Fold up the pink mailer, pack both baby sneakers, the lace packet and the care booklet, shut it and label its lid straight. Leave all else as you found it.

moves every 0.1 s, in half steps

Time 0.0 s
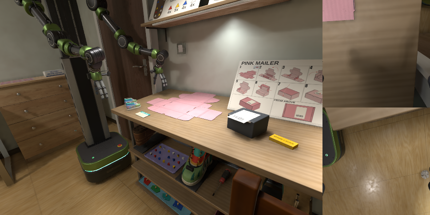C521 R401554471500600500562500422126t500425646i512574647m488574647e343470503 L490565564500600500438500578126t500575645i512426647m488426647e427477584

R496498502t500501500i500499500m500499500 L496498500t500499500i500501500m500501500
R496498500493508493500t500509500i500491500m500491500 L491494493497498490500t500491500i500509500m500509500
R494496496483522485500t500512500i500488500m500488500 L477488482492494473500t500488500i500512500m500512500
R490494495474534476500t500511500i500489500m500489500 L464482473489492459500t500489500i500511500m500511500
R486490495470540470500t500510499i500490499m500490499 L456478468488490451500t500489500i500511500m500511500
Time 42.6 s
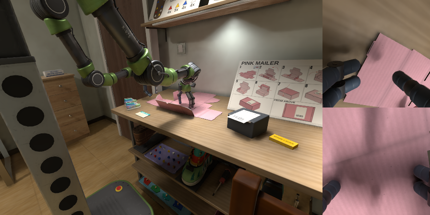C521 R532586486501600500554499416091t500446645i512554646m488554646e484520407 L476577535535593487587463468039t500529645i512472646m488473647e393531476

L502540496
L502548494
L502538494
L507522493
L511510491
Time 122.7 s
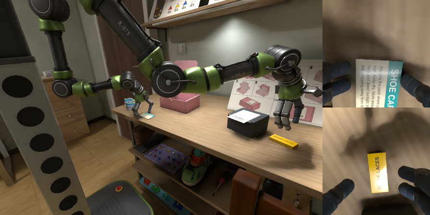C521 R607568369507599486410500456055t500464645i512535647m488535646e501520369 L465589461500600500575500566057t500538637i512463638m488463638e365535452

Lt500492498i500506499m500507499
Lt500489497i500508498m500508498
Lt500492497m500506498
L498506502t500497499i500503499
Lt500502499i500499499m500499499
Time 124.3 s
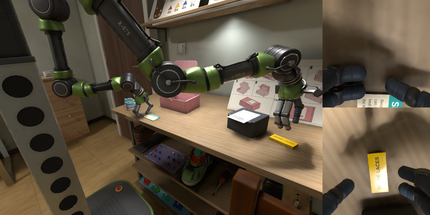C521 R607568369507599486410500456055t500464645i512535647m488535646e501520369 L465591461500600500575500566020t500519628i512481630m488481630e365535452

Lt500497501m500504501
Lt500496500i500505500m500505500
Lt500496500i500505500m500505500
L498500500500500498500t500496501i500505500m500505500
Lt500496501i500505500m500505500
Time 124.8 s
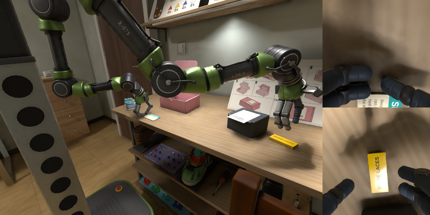C521 R607568369507599486410500456055t500464645i512535647m488535646e501520369 L465591461500600500575500566009t500514629i512487630m488487630e365535452

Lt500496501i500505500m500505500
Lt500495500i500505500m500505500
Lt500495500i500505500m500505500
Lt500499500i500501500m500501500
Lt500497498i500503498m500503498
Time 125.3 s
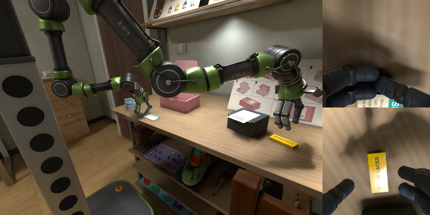C521 R607568369507599486410500456055t500464645i512535647m488535646e501520369 L465591461501600500575499566000t500507629i512494631m488494631e364535452

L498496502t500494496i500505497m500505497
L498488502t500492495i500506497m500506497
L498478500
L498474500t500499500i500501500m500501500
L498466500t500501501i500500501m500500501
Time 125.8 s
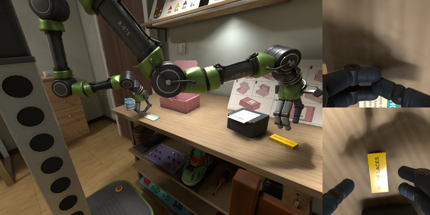C521 R607568369507599486410500456055t500464645i512535647m488535646e501520369 L465587461501600500575499566000t500504628i512496629m488496629e364535452

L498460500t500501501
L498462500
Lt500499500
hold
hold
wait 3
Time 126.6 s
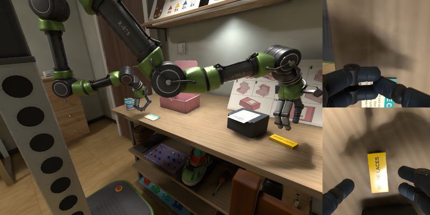C521 R607568369507599486410500456055t500464645i512535647m488535646e501520369 L465582461501600500575499566000t500505629i512496630m488496630e365535452

hold
L498498502
hold
hold
hold
L496500500
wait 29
L509492491500498500500t500500501i500500501m500500501
L520488481t500510506i500490506m500490506
L528484476500496500500t500527511i500477510m500476510
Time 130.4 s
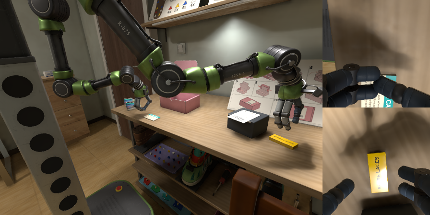C521 R607568369507599486410500456055t500464645i512535647m488535646e501520369 L466581460501600500574499567000t500507630i512494632m488494632e367535452

L530484474500496500500t500534511i500467511m500467511
L530488470500496500500t500528507i500472507m500472507
L533496468500496500500
L533502468500496500500i500492500
L534502471500496500500
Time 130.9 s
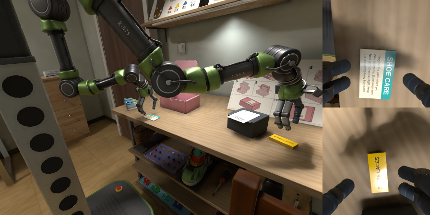C521 R607568369507599486410500456055t500464645i512535647m488535646e501520369 L474579454501600501572499569064t500542641i512461643m488461643e375536451

L522502480500496500500
L509500491
hold
L498498500
hold
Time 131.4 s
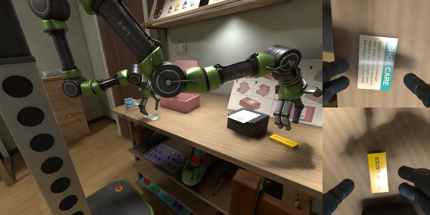C521 R607568369507599486410500456055t500464645i512535647m488535646e501520369 L477580451500600501571499571065t500542641i512459643m488460643e379536451

L500502498t500496494i500504494m500503494
L504514494t500497500i500502500m500501500
L509526491t500493499i500505499m500504499
L511536487t500498500i500501500m500501500
L513538487t500495498i500504498m500504498
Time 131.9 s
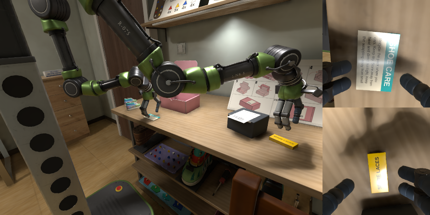C521 R607568369507599486410500456055t500464645i512535647m488535646e501520369 L478584450500600501571499571056t500537640i512463641m488463641e381536451

L509532491t500492497i500506498m500506498
L504524496t500501497i500499497m500500497
L500516498t500502500i500499500m500499500
L498510500t500506498i500497498m500495499
L496506500t500503499m500498499
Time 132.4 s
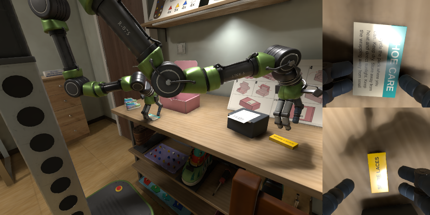C521 R607568369507599486410500456055t500464645i512535647m488535646e501520369 L480589448500600501571499570053t500536637i512465638m488465638e382536450

Lt500502500i500498500m500498500
Lt500501499i500498499m500498499
Li500498500
Lm500497500
Lt500496495i500503495m500502495
L496506500t500495495i500505495m500504495
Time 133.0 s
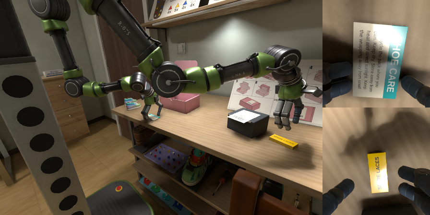C521 R607568369507599486410500456055t500464645i512535647m488535646e501520369 L480589448500600501571499571056t500538635i512464636m488464636e382536450

L498508500t500495495i500505495m500505495
L498506500t500496498i500504498m500505498
Lt500499500i500499500m500500501
Lt500497499i500502500m500502500
hold
Lt500496499
Li500503499
Lm500502499
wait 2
L498500502
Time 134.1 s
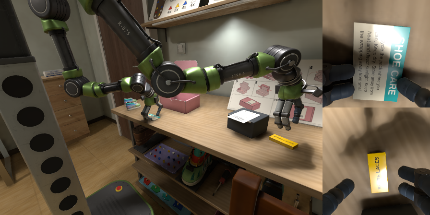C521 R607568369507599486410500456055t500464645i512535647m488535646e501520369 L480590448501600501571499571045t500531629i512469631m488469631e382536450

hold
hold
L498500500t500497498i500504499m500504499
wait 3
L498498500t500496499i500504499m500504499
L498496500
Lt500495499
hold
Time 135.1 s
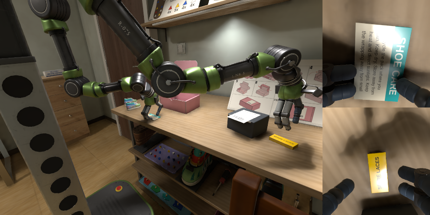C521 R607568369507599486410500456055t500464645i512535647m488535646e501520369 L480590448500600501571499571042t500530628i512470630m488471630e382536450

Lt500493498i500505499m500505499
hold
Lt500492497i500506498m500506498
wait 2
L498494502
L498490500
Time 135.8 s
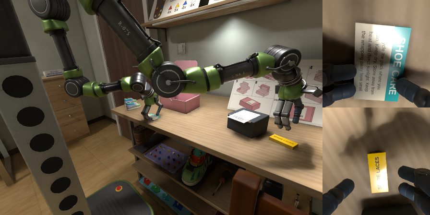C521 R607568369507599486410500456055t500464645i512535647m488535646e501520369 L480590448500600501571499571042t500530629i512470630m488470630e382536450

L496482500
L496476500
L496464500
L498458500
L498468500
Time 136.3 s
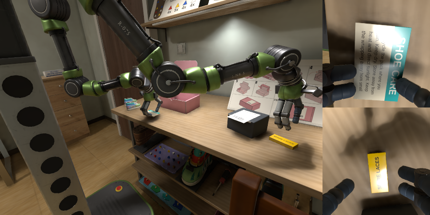C521 R607568369507599486410500456055t500464645i512535647m488535646e501520369 L480583448501600501571499571042t500530629i512470630m488470630e382536450

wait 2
L498498502
hold
L498494502498496498500
L492478499493476493500
L486464501485454489500
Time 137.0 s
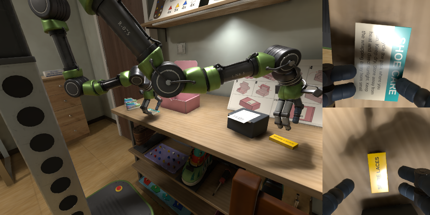C521 R607568369507599486410500456055t500464645i512535647m488535646e501520369 L480581448502600499568499574042t500530629i512470630m488470630e382536450

L486464501479436482500
L490474503476428480500
L496484504474426478500
L500488506474424476500
L506490506474426474500
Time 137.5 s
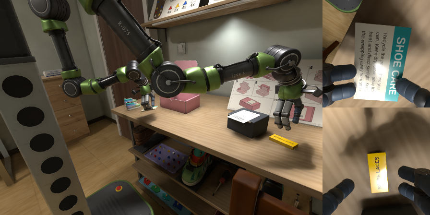C521 R607568369507599486410500456055t500464645i512535647m488535646e501520369 L479575449522597487521509597042t500530629i512470630m488470630e379536451

L509488507476426474500
L511486507474426474500
L513486507474426474500
L515484507472426474500
L517482507470428474500
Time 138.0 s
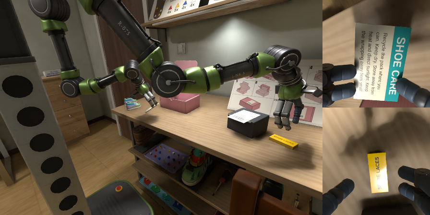C521 R607568369507599486410500456055t500464645i512535647m488535646e501520369 L482572450548587488469529590042t500530629i512470630m488470630e377536451

L517482507468428473500
L518482505468428473500
L518482503466428475500
L518480503466428477500
L516482505463428481500
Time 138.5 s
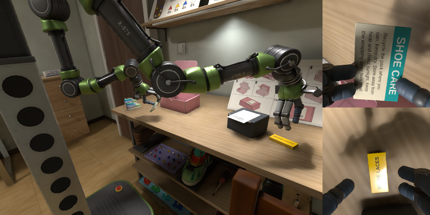C521 R607568369507599486410500456055t500464645i512535647m488535646e501520369 L488568451568573501436558551042t500530629i512470630m488470630e377536451

L514484505461428483500
L514486503461428485500
L512488503461428487500
L510490503461430489500
L510494503458430493500
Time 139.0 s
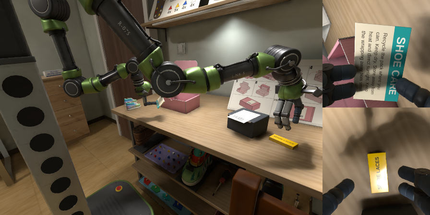C521 R607568369507599486410500456055t500464645i512535647m488535646e501520369 L491565453570569520431572493042t500530629i512470630m488470630e381536451

L510496503458428495500
L512496503458428499500
L512498505458428501500
L515498509458428503500
L519498514460428503500
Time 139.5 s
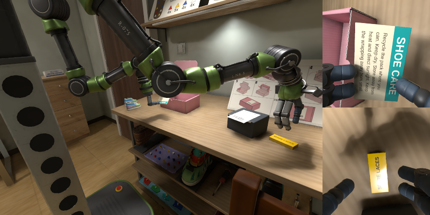C521 R607568369507599486410500456055t500464645i512535647m488535646e501520369 L494565454556576532452561437042t500530629i512470630m488470630e388535451

L525498518461428505500
L528498526461428505500
L533496533461426505500
L539494539461426505500
L545492546461426505500
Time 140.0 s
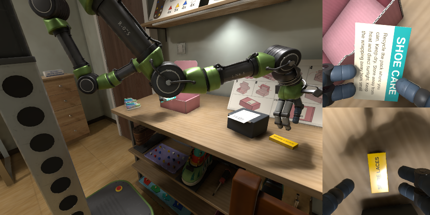C521 R607568369507599486410500456055t500464645i512535647m488535646e501520369 L501565460533588533497536407042t500530629i512470630m488470630e400533453

L548490554462426503500
L551490562462426503500
L554490573464426501500
L556496579464428501500
L552522576466436499500
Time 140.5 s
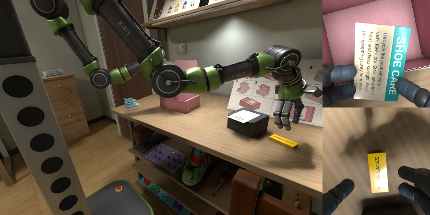C521 R607568369507599486410500456055t500464645i512535647m488535646e501520369 L513564474514597519550509414042t500530629i512470630m488470630e413528460

L543552566472448500500
L527578542482468499500
L510586521
L500582506500496498500
L496570500
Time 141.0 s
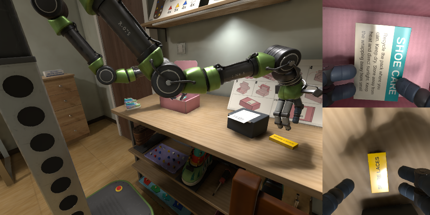C521 R607568369507599486410500456055t500464645i512535647m488535646e501521369 L519577483511599508569498428042t500530629i512470630m488470630e418525465

L496556500
L496544500
L496526500
hold
hold
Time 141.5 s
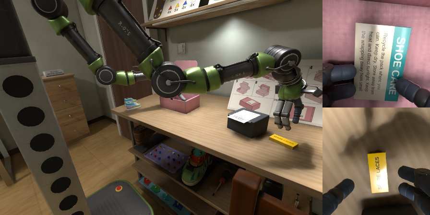C521 R607568369507599486410500456055t500464645i512535647m488535646e501521369 L519588483511599509570499428042t500530629i512470630m488470630e418525464

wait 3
Rt500501500i500499500 Lt500493498i500505499m500505499
Rt500505500i500497500m500497500 Lt500498500i500502500m500502500
Rt500501500i500499500m500499500 Lt500501500i500499500m500499500
Rt500505499i500496499m500495499 Lt500503500i500498500m500498500
Rt500499500i500499500m500499500 Lt500504502i500496502m500496502
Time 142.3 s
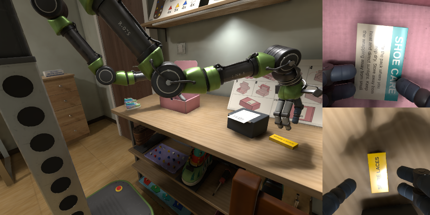C521 R607568369507599486410500456050t500466645i512533646m488533646e501521369 L519588483511599509569499428043t500531629i512470631m488470630e418525464

Lt500506506i500494506m500494506
Ri500501500 Lt500505506
Ri500501500m500501500
L498496500t500502502
L496478500500498500500m500499501
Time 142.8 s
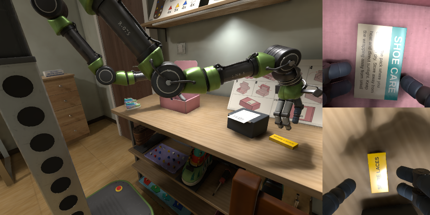C521 R607568369507599486410500456051t500466646i512533646m488533646e501521369 L519588482511599509569499428056t500537635i512464636m488464636e418525464

R498500500 L496456500
R496510502 L498432500
R496524504 L498418500
R494534504 L494402500
R494538504 L484394499504500502500
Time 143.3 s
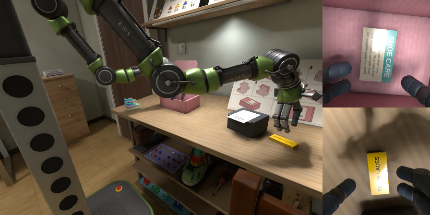C521 R607572369507599486410500456051t500466646i512533646m488533646e500521369 L518574482511599509570499429057t500538636i512464636m488463637e417526464

R494536504500502500500 L452412498518502503500
R494536506 L418440499530504506500
R494536504 L396468516525500508500
R494536504 L395480536513494507500
R496536502500500498500 L404480550500494506500
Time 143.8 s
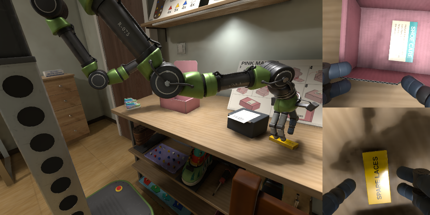C521 R606581370506599486410499457051t500466646i512533646m488533646e500521369 L502560485508597523570511429057t500538636i512464637m488463637e407530461

R498534502 L418474552492498505500
R498524500 L447478536
hold
L492496503
L496498500
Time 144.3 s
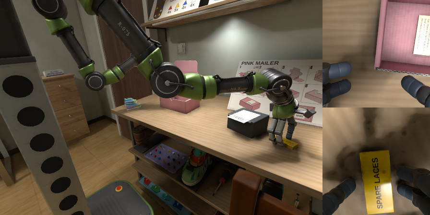C521 R606586370507599486410500457051t500466646i512533646m488533646e500521369 L492557492506598520570510430057t500538636i512464637m488463637e402532462

hold
Rt500504500i500496500m500496500
Rt500512500i500488500m500489500
R498498500502502500500t500512500m500489500
Rt500512500i500488500m500489500
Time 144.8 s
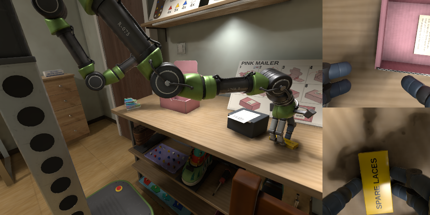C521 R606586370506599486410500457032t500475646i512524647m488525646e500521369 L492557492505598520570511430057t500538636i512464637m488463637e402532462

R498496500t500502499i500499500m500499500
R498486500t500504498i500498499m500498499
R498470500t500508497i500495498m500495498
R496440502
R494418504t500508498i500493498m500493498
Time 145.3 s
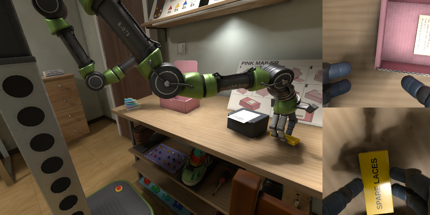C521 R606580370507599486409500457031t500477645i512524647m488525646e500521369 L492557492505598520570511430057t500538636i512464637m488463637e402532462

R496430504
hold
hold
hold
hold
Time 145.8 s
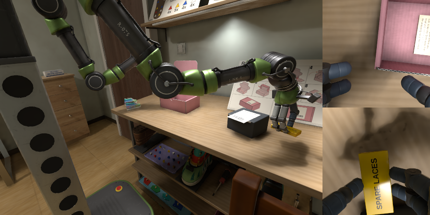C521 R606573371506599486409500458031t500477645i512524646m488524646e499521369 L492557492505598520570511430057t500538636i512464637m488463637e402532462

R496496500
R496486500e500490500 L496490500e502490500
R496472500e500474500 L496474500e502474500
R498454500e502458500 L496456500e504458502
R498440500e502450500 L498442500e506450502
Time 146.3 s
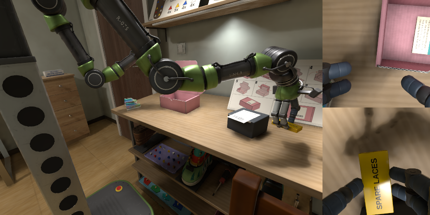C521 R606569371506599486409500458031t500477645i512524646m488524646e499518369 L492553492505598520570511430057t500538636i512464637m488463637e402528462

R498438500e502448500 L498438500e506448502
R498442500e502448500 L498442500e506448502
R498446500e502450500 L498448502e504448502
R498450500e502450500 L498452502e502450502
R496456500e500450500 L496456502e500450500
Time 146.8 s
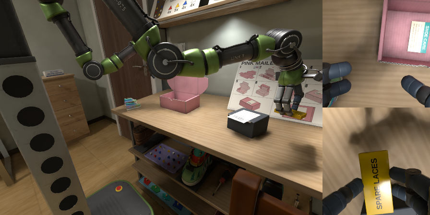C521 R606557371507599486409500458031t500477645i512524646m488524646e500507369 L492540492505598520570511430057t500538636i512464637m488463637e402517462

R496468502e500456502 L496470500e498458500
hold
hold
R498498500
hold
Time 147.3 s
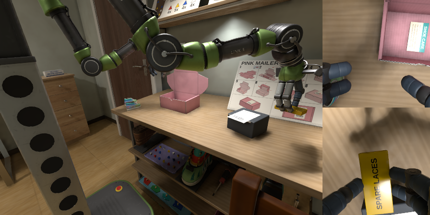C521 R606553371506599486409500458031t500477645i512524646m488524646e499501369 L492537492505598520570511430057t500538636i512464637m488463637e402512462

hold
hold
Lt500502501i500498501m500498501
Lt500510507i500491506m500491506
Lt500524511i500476511m500477511
Lt500528509i500470509m500470509
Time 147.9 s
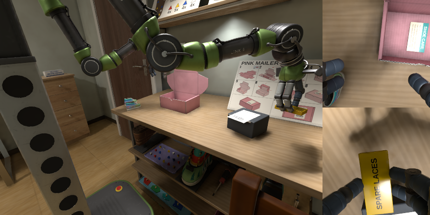C521 R606553371506599486409500458031t500477645i512524646m488524646e499501369 L492537492505598520570511430089t500554645i512447645m488447645e402512462

Lt500524504i500474504m500474504
hold
Lt500508499i500493499m500493499
hold
hold
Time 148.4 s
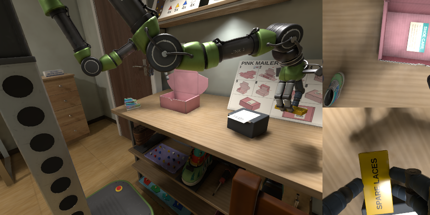C521 R606553371506599486409500458031t500477645i512524646m488524646e499501369 L492537492505598520570511430126t500575646i512426647m488426647e402512462

R454500518490480499500 L468512503498500500500t500492500i500509500m500509500
R411504539482460501500 L439526507t500488500i500512500m500512500
R379508561478446502500 L413536513t500489500i500512500m500511500
R374502570480444504500 L404536518t500490499i500511499m500510499
R377502578481444507500 L402536522502500498500t500489500i500511500m500511500
